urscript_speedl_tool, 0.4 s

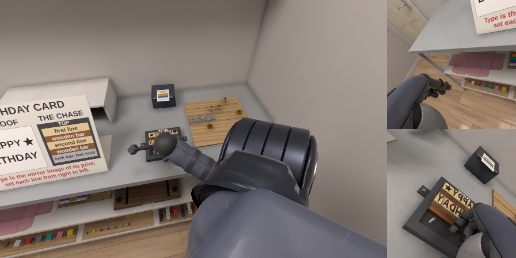R -117 627 423, 0 100 0, -19 0 98, 28, tips 15 17 124, 15 77 125, 6 44 74, -10 40 66, -22 39 60. L -600 554 1, 0 100 0, 87 0 -49, 96, tips 15 12 123, 21 -106 124, 4 -106 125, -13 -107 122, -28 -104 102. Base. Head -60 48. Camera 653, 0 75 67, 100 0 0

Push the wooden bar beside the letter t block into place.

speedl(in_tool([0.000, 0.004, 0.000, 0.00, 0.00, 0.00]), a=5) # right
rq_move(180) # right
set_thumb([0.000, 0.000, 0.000]) # right
set_index([0.000, 0.000, 0.000]) # right
set_middle([0.000, 0.000, 0.000]) # right
set_ring([0.000, 0.000, 0.000]) # right
set_little([0.000, 0.000, 0.000]) # right
speedl(in_tool([0.000, 0.000, 0.000, 0.00, 0.00, 0.00]), a=5) # left
rq_move(0) # left
set_thumb([0.000, 0.000, 0.000]) # left
set_index([0.000, 0.000, 0.000]) # left
set_middle([0.000, 0.000, 0.000]) # left
set_ring([0.000, 0.000, 0.000]) # left
set_little([0.000, 0.000, 0.000]) # left
set_base([0.000, 0.000, 0.000])
set_head([0.00, 0.00])
